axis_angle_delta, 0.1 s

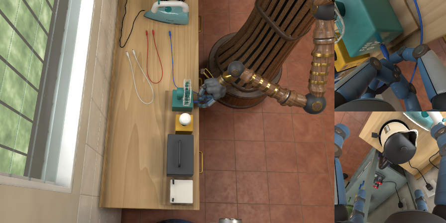R 333 -509 345, 5 0 -100, 75 -66 4, 195, tips 0 -110 179, 109 0 179, 0 109 179, -109 0 179. L 675 192 42, 65 -4 -76, -38 -88 -28, 11, tips 0 11 166, -26 0 111, 0 -19 179, 16 0 142. Base. Camera 1139 537 1560, -18 -25 -95, -83 56 1

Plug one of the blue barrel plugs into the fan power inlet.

left position: 0.0 0.0 0.1; gripper: 1.2; thumb: 0.0 0.0 0.1; index: 0.0 0.0 0.3; middle: 0.0 0.0 0.0; ring: 0.6 0.0 -0.8
base: 0.0 0.0 0.0
